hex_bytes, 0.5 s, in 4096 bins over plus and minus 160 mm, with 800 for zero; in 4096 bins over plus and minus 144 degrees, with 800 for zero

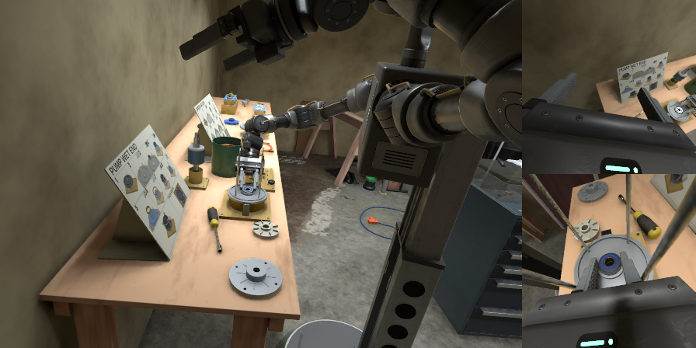R 4 507 1065, 1 56 -83, -100 0 -1, 39. L -75 36 543, -81 49 31, 44 17 88, 110. Base. Camera 575, 4 39 92, 99 -10 0

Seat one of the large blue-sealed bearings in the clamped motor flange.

8DB7FD7687F78267F482A800800800800800800000800800800
